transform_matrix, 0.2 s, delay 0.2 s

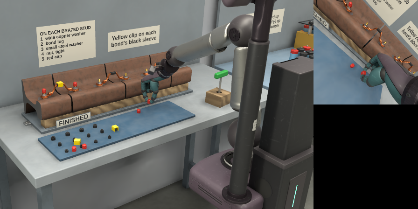R 510 60 861, 0 0 -100, 99 17 0, 4, tips 15 33 124, 16 59 125, 7 45 64, -10 42 58, -22 41 52. Base. Camera -711 1003 1539, 71 -57 -41, -61 -79 4
matrix: -0.165 0.986 0.000 0.510 0.986 0.165 0.002 0.060 0.002 0.000 -1.000 0.861; gripper: 0.004; thumb: 0.015 0.033 0.124; index: 0.016 0.059 0.125; middle: 0.007 0.045 0.064; ring: -0.010 0.042 0.058; little: -0.022 0.041 0.052
base: 0.000 0.000 0.000

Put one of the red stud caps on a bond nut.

matrix: -0.305 0.952 0.000 0.561 0.952 0.305 0.001 0.098 0.001 0.000 -1.000 0.943; gripper: 0.000; thumb: 0.016 0.040 0.122; index: 0.017 0.053 0.123; middle: 0.006 0.045 0.064; little: -0.021 0.041 0.052
